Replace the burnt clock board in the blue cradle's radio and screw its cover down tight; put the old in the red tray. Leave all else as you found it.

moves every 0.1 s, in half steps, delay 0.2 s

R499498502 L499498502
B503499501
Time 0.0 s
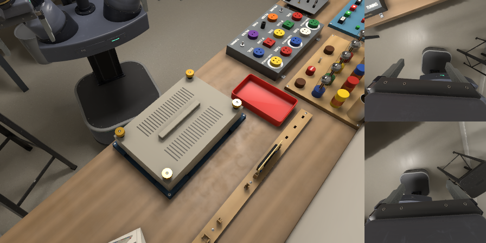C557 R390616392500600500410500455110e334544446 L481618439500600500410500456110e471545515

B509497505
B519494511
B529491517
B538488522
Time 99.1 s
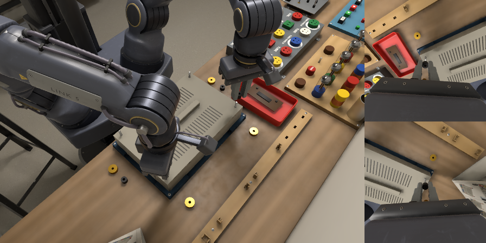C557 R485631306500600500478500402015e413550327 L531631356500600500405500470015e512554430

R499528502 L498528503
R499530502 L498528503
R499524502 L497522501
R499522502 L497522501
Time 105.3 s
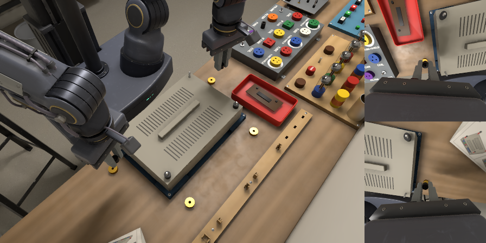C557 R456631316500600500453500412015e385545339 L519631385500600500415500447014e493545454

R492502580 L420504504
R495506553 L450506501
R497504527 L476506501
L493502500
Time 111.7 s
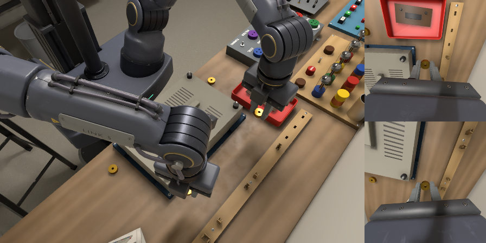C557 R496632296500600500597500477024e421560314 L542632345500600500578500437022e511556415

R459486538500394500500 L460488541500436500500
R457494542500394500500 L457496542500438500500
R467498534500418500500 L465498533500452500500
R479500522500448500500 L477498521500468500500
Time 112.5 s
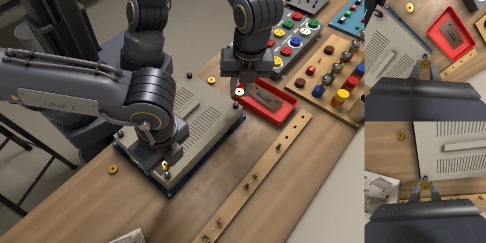C557 R485628306500600499568500573024e408556315 L531629356500600500600500495022e501548425

R497502501 L497502501
R499522502 L499520502
R500540500 L498538503
R500538500502500501500 L499538502
R499526502 L499526502
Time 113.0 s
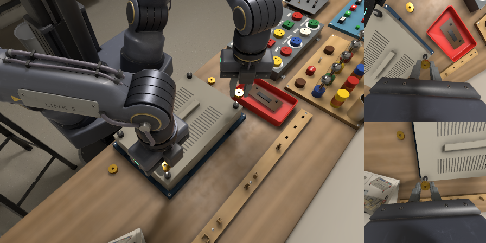C557 R485630306500600499569500573024e409556315 L531630356500600500600500494022e501548425

R498518503 L499518502
R499512502 L499514502
R497510501 L499510502
R499508502 L499508502
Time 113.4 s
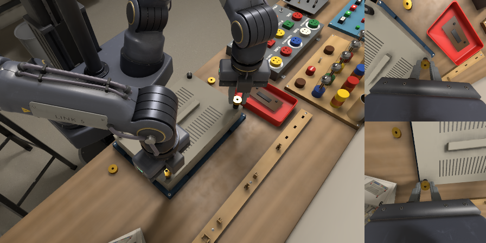C557 R485637306500600500568500573024e410558313 L531637356500600500600500494022e502549423

R499504502
hold
hold
R499502502500546500500 L499500502500546500500
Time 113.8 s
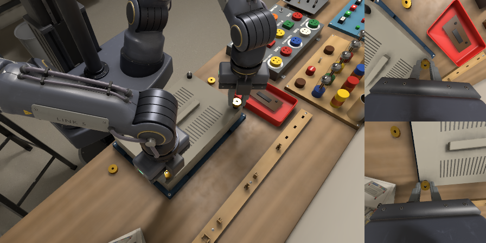C557 R485639306500600500569500573024e410558313 L531639356500600500600500494022e503550422

R499502502500592500500 L499500502500592500500e522508509
R499502502500610500500e507492511 L499500502500608500500
R499502502500612500500 L499500502500610500500
R499502502500610500500 L499500502500610500500
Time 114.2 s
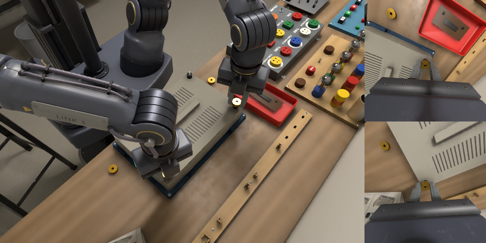C557 R485639306500600500596500527024e411557315 L531639356500600500583500444022e506551424

R499502502499612502500 L499500502500612500500
R499502502500614500500 L499500502500612500500
R499502502500614500500 L499500502500612500500
R499502502500610500500 L499500502500610500500
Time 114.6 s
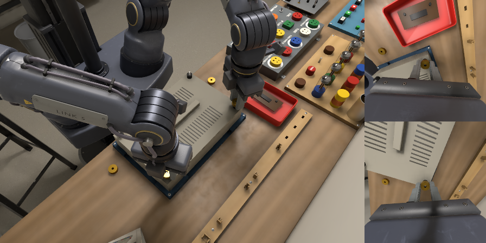C557 R485639306500600500590500457024e412555318 L531639356500600500524500403022e509552426

R499502502500610500500 L499500502500610500500
R499502502500610500500 L499500502500608500500e524514508
R500502500500614500500 L499500502500610500500
R500502500499614502500 L499500502500612500500
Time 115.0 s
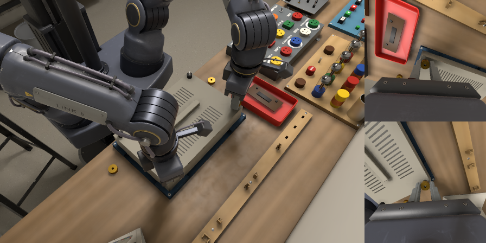C557 R485639306500600500531500405023e413552322 L531639356500600500446500416022e512554427

R500502500500614500500 L499500502500612500500
R500502500500612500500 L499500502500610500500
R500502500500614500500 L499500502500612500500
R499502502500614500500 L499500502500612500500e525520509
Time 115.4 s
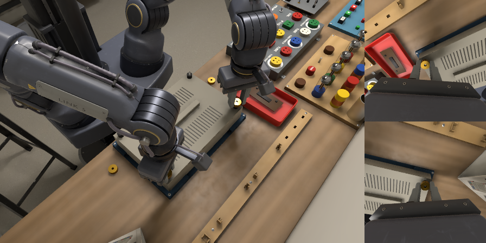C557 R485639306500600500450500413023e415551326 L531639356500600500401500483022e517557429

R499500502500612500500 L499500502500610500500
R499500502500610500500 L499500502500608500500
R499500502500612500500 L499500502500610500500
R499500502500610500500 L499500502500612500500
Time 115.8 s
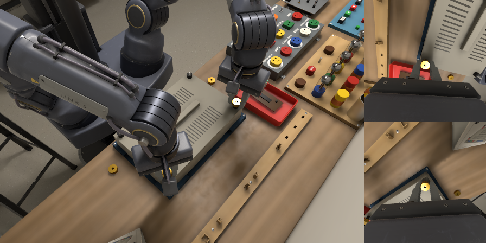C557 R485639306500600500402500479022e417549330 L531639356500600500421500561022e521560431

R499500502500612500500 L499500502500612500500e526522507
R499500502500610500500 L499500502500610500500
R499500502499610502500 L499500502500610500500
R499500502499610502500 L499500502500610500500
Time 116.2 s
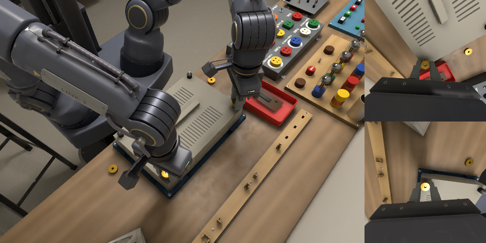C557 R485639306500600500425500566022e420547335 L531639356500600500503500600022e527565432

R499500502500602500510 L499500502500602500510
R500500500500564500507 L499500502500564500507
L499500502500524500500
hold
